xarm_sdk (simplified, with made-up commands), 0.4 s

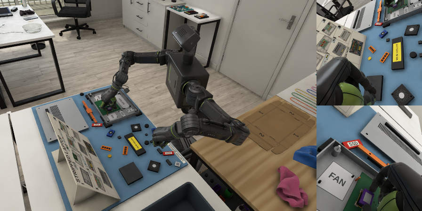R 503 -14 33, 0 0 -100, 94 34 0, 13, tips 18 27 106, 18 66 108, 6 44 67, -10 42 59, -21 41 54. L 299 485 212, -1 0 -100, -77 64 0, 0, tips 13 -43 123, 18 -53 126, 6 -44 68, -10 -41 61, -22 -40 55. Base. Camera 520 1072 954, -23 -74 -64, -97 25 7
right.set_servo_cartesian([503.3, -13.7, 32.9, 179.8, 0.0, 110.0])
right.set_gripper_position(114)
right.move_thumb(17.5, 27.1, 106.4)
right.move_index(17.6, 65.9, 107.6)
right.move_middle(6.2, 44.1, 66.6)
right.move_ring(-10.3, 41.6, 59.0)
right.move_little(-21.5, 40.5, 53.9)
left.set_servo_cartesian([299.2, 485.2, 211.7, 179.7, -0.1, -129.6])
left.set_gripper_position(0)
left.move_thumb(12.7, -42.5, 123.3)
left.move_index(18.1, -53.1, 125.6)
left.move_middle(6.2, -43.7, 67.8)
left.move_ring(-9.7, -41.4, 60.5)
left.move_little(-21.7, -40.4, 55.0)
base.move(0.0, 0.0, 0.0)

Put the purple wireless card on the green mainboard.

right.set_servo_cartesian([504.4, -15.6, 26.4, 179.9, 0.1, 109.0])
right.set_gripper_position(0)
right.move_thumb(17.0, 28.9, 105.0)
right.move_index(17.9, 61.9, 106.2)
right.move_middle(6.2, 44.1, 66.5)
right.move_ring(-9.7, 41.1, 59.5)
right.move_little(-21.0, 40.5, 53.9)
left.set_servo_cartesian([299.2, 485.2, 211.6, 179.7, -0.1, -129.6])
left.move_thumb(14.5, -46.3, 122.2)
left.move_index(17.5, -51.1, 125.2)
left.move_middle(6.2, -43.7, 67.9)
left.move_ring(-9.8, -41.3, 59.7)
left.move_little(-21.4, -40.4, 55.0)
